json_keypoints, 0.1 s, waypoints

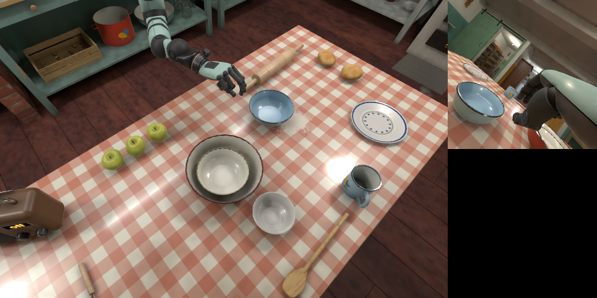R 426 25 129, 67 15 -73, 70 22 68, 29, tips 15 25 124, 22 69 125, 5 69 125, -11 40 66, -27 38 59. Base. Camera 841 -397 717, -40 35 -85, 66 75 0
{"arm": {"points": [346.2, 7.5, 217.3, 409.1, 19.9, 113.0, 443.0, 30.8, 146.0], "thumb": [14.8, 25.2, 124.3], "index": [22.4, 68.7, 125.2], "middle": [5.0, 68.7, 125.2], "ring": [-11.3, 39.9, 66.1], "little": [-27.1, 37.7, 59.4]}, "base": [0.0, 0.0, 0.000]}

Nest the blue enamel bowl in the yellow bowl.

{"arm": {"points": [321.3, 39.2, 203.3, 383.4, 65.2, 100.9, 415.7, 79.3, 136.2], "thumb": [14.8, 24.9, 124.3], "index": [22.3, 68.9, 125.1], "middle": [5.0, 68.9, 125.2], "ring": [-11.5, 39.9, 66.2], "little": [-27.3, 37.7, 59.5]}, "base": [-0.3, 0.3, 0.000]}
